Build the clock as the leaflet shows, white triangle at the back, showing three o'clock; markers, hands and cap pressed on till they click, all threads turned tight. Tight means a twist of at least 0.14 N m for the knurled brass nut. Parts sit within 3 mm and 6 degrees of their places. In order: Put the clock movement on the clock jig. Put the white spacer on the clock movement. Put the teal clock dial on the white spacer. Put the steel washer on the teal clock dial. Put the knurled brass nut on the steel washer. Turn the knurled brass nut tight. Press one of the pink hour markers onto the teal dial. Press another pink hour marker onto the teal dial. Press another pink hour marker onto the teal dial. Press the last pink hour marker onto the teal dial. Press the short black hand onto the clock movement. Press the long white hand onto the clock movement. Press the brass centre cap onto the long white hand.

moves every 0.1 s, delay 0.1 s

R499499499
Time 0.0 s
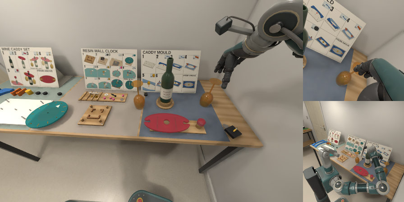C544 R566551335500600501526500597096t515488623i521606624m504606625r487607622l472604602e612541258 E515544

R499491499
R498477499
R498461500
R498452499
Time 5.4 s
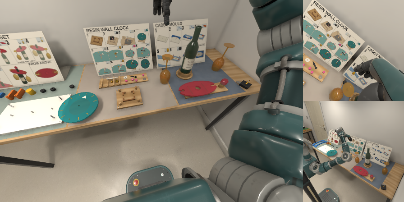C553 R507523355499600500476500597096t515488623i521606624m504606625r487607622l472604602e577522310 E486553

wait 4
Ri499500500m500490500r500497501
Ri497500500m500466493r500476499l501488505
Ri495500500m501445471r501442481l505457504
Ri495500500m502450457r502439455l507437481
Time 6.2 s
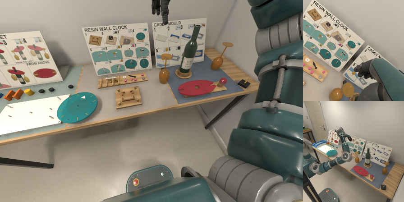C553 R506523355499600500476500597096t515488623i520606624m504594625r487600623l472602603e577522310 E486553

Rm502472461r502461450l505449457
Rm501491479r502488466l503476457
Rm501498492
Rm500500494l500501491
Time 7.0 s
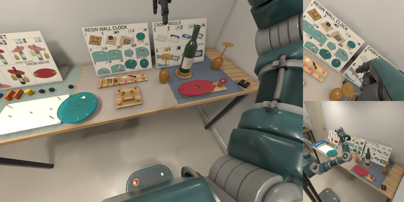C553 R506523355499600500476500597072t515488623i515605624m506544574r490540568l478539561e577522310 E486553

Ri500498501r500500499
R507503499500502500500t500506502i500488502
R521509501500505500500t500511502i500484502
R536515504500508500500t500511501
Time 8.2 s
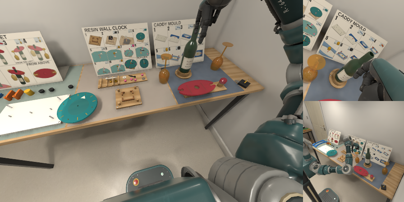C553 R549541361499600500508500600048t515503625i515589625m506544574r490540566l479539560e601537296 E486553

R550521505500511499500t500499500i500503500m499500500r500500501l500500501
R550520506500511499500m500500501r500500501l500500501
R550521506500511500500
R550522505500511500500
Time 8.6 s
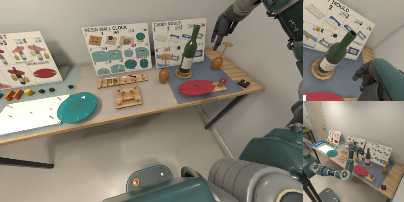C553 R570550364500600500524500597042t515508625i515586626m506544574r490540566l479539560e609543287 E486553

R550523505500511499500
R548525505500511499500
R547526505501511499500
R547526505501511499500
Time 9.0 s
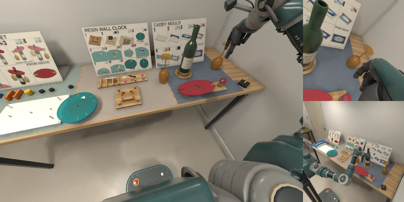C553 R590560367500600500539501592047t515504625i515589625m506544574r490540566l479539559e614548278 E486553

R547527505501511500500
R547527505500510500500
R548527505500510499500
R547526505500511499500
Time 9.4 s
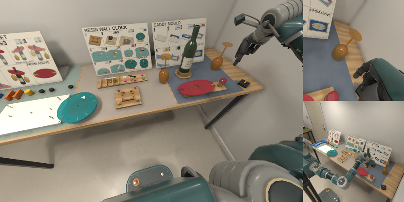C553 R611572370500600500552501585047t515504625i515589625m506544574r490540566l479539559e617551273 E486553

R547527505501511499500
R547527504501511499500
R547527504501510500500
R546526505501510500500
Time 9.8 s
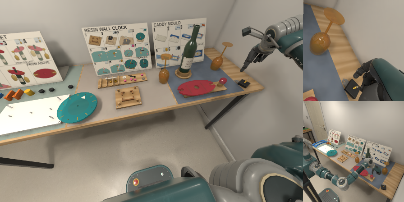C553 R633585372500600500566500575047t515504625i515589625m506544574r490540566l479539559e617552272 E486553

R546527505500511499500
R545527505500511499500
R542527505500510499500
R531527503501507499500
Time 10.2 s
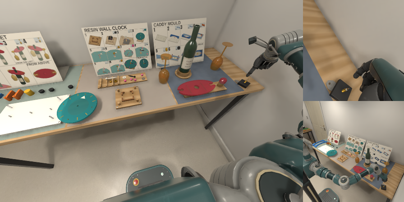C553 R650595375499600499576501565047t515504625i515589625m506544574r490540566l479539559e615553276 E486553

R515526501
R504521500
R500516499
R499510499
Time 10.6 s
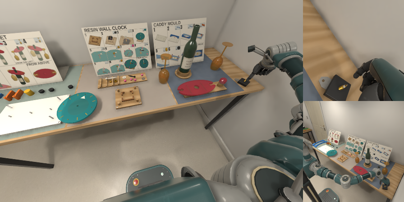C553 R657606376500600500578500562047t515504625i515589625m506544574r490540566l479539559e613556280 E486553

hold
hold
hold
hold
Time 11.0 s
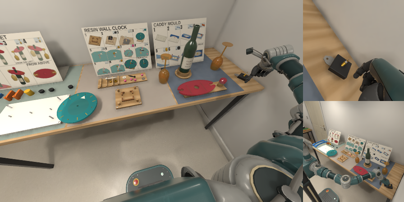C553 R657608376500600500578500562047t515504625i515589625m506544574r490540566l479539559e613556280 E486553

R498498499
R498492499
R498486499500499500500
R499483498500498500500
R499485498500497500500
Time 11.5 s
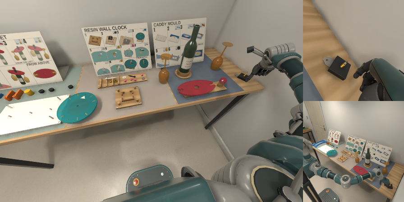C553 R657605376500600500578500562047t515504625i515589625m506544574r490540566l479539559e613556280 E486553

R499490498
hold
hold
hold
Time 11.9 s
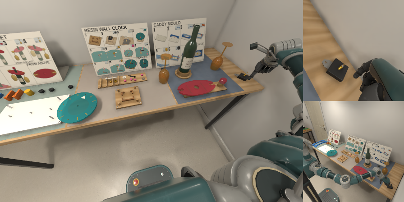C553 R657601376500600500576500564047t515504625i515589625m506544574r490540566l479539559e613555279 E486553

B504497500
B514491500
B527483500
B536477501
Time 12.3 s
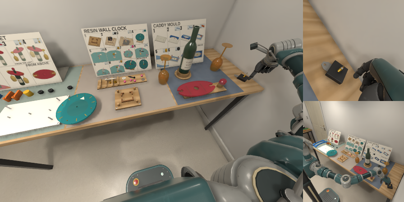C553 R657600376500600501577499564047t515504625i515589625m506544574r490540566l479539559e613555279 E486553

B537477501
B528483501
B513492500
hold
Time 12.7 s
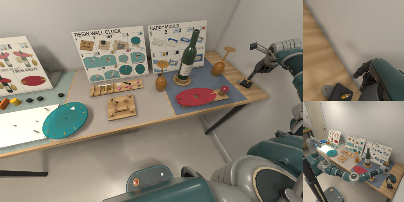C554 R656602375500600499576500564047t515504625i515589625m506544574r490540566l479539559e612555277 E486553

hold
hold
hold
hold
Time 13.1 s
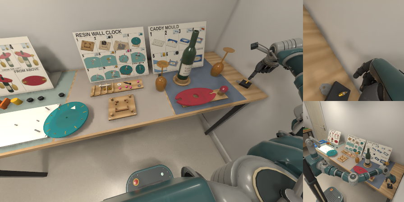C553 R657601376500600500577500564047t515504625i515589625m506544574r490540566l479539559e614555279 E486553

hold
hold
hold
hold
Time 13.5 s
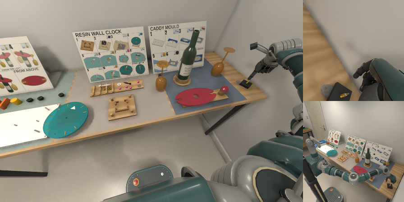C553 R657601376500600500577500564047t515504625i515589625m506544574r490540566l479539559e613555279 E486553

R499499499
R501504498
R506512498
R508517497
R507515498
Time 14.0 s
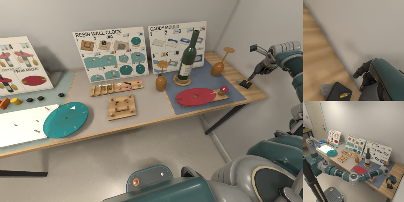C553 R659606375500600500577500564047t515504625i515589625m506544574r490540566l479539559e613556280 E486553

R504509498
hold
R499500498
hold
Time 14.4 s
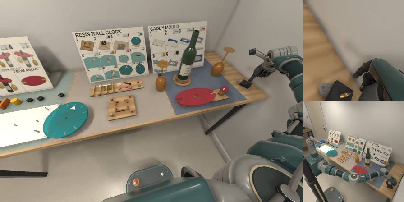C553 R660608375500600500577500564047t515504625i515589625m506544574r490540566l479539559e613557280 E486553

hold
R498507498
R498516498
R498520498
R499518498
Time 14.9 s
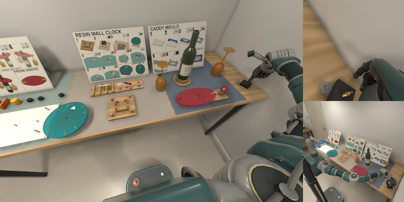C553 R660612375500600500577500564047t515504625i515589625m506544574r490540566l479539559e613557280 E486553

R499513498
R499508498
hold
R498500499
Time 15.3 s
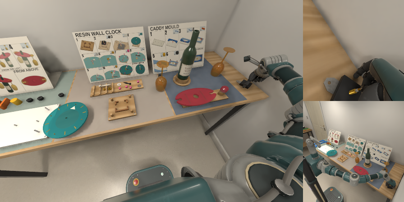C553 R660618375500600500577500564047t515504625i515589625m506544574r490540566l479539559e612559281 E486553

hold
Rt500504500i500494500
Rt500510500i500488500
Rt500510500i500488500
Rt500510500i500495500
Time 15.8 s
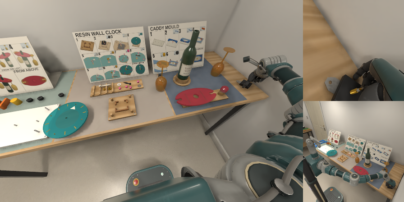C553 R660618375500600500577500564038t515510625i515581625m506544574r490540566l479539559e612559281 E486553

Rt500498500
Rt500503500i500494500m500500499r500500499l500500499
Rt500508499i501487499m500500497r500500497l501500497
Rt500514498i501485498
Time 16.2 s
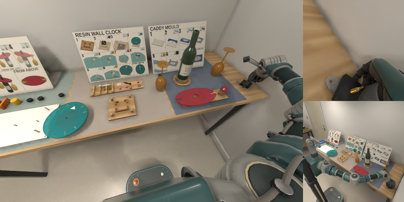C553 R660618375500600500577500564036t515511625i515580625m506544574r490540566l478539559e612559281 E486553

Rt501514498i501487498m500500497r500500497
Rt501517498i501485497m500500497r500500497l501500497
Rt501516498m500500497
Rm500500497r500500497
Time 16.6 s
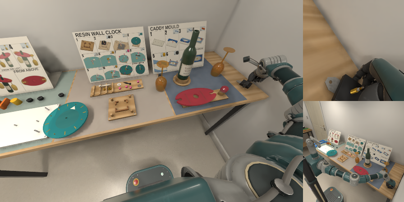C553 R660618375500600500577500564034t515512624i515577625m506544570r490540562l479539556e612559281 E486553

Ri502485498m500500497r500500497l500500498
R499492498
R498481498m500500497r500501498l500501498
R494469496
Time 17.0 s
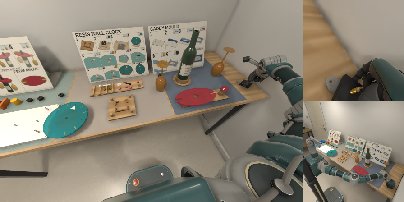C553 R660618375500600500577500564033t515512624i515578625m506544567r490540559l479539553e612559281 E486553

R487460494
R484458492m500501498r499501499l500501499
R484462493
R489473494
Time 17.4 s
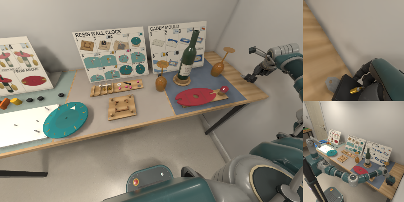C553 R656603374500600500577499564034t515512624i515578625m506544564r490541558l479540552e615555276 E486553

R494487497r500501499l500501499
hold
hold
Rr500502499
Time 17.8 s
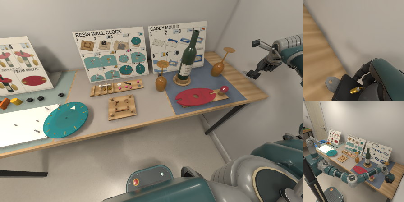C553 R654596372500600500577500564034t515512624i515578625m506545563r490542556l478542551e616554275 E486553

B498504500
B494514500
R498497498 B488528499
B482541499
